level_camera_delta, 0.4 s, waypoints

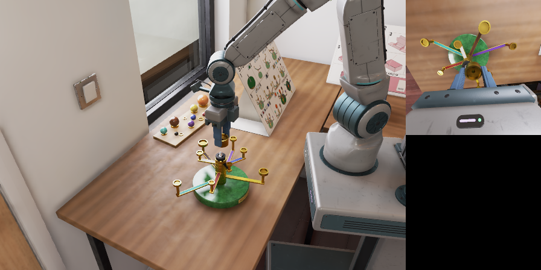R 37 573 786, 0 100 1, 52 -1 86, 38. Base. Camera 758, -2 58 81, 100 3 0

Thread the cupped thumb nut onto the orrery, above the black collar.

R511504494499497500490 B500500500
